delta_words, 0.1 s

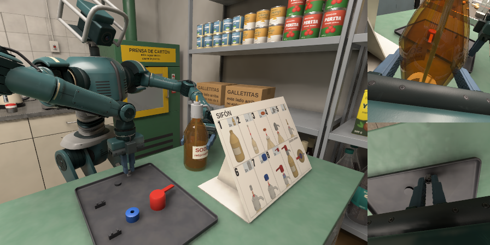R -193 350 581, 0 100 1, 76 -1 65, 13. L 47 284 654, -40 25 -88, -91 1 41, 92. Base. Camera 382, 0 29 96, 100 -1 0

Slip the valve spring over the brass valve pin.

R up 12 close 13 L right 0 tipaway 0 close 10 B500500500
